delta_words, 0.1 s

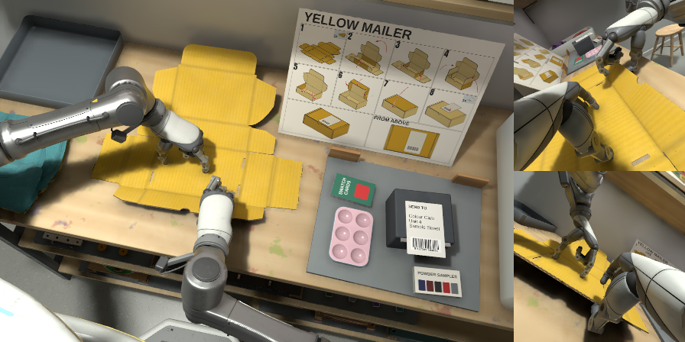R -74 933 375, 3 87 50, 13 -50 86, 27, tips 15 21 122, 17 81 123, 7 47 80, -11 44 71. L -148 951 477, -3 99 -16, -99 -1 16, 54, tips 11 -2 134, 17 -98 136, 7 -47 80, -11 -44 71. Base. Camera 969, 2 90 44, 100 -2 0

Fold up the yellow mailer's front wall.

R right 10 up 12 away 23 tipnear 6 tipleft 1 close 1t501501500i500501500m500500499r500500500 L left 1 down 12 near 1 tipleft 1 close 1t500498500i499498500m500500500r500500500
